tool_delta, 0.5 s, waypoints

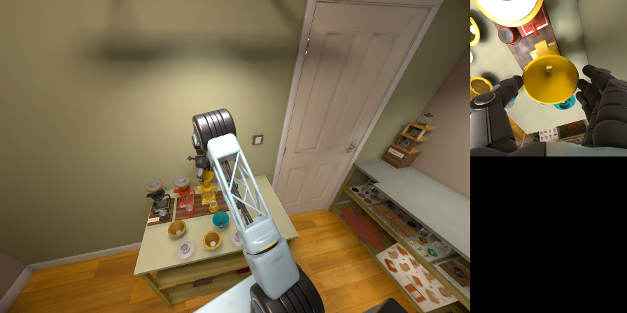R -210 742 825, 0 100 2, 23 -2 97, 105, tips 0 -61 176, 30 72 178, 0 67 179, -30 72 178. Base. Camera 999, 0 58 82, 100 0 0

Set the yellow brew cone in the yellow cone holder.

R499500509500501500485t500509500i500500500m500489501r500500500 B500500500
